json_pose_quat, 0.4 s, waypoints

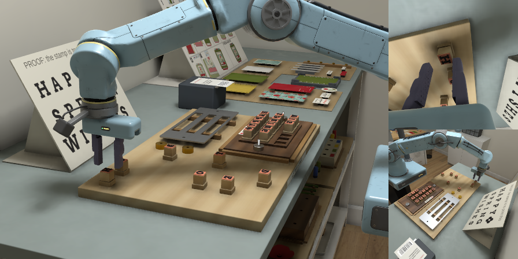R 663 350 892, 0 0 -100, 100 -1 0, 32. Camera 135 1246 1287, 34 -89 -31, -93 -36 2
{"arm": {"position": [0.663, 0.350, 0.892], "rotation": [0.001, 0.710, 0.704, 0.000], "gripper": 0.032}}

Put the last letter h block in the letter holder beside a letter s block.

{"arm": {"position": [0.660, 0.350, 0.868], "rotation": [-0.001, 0.709, 0.705, -0.001], "gripper": 0.028}}
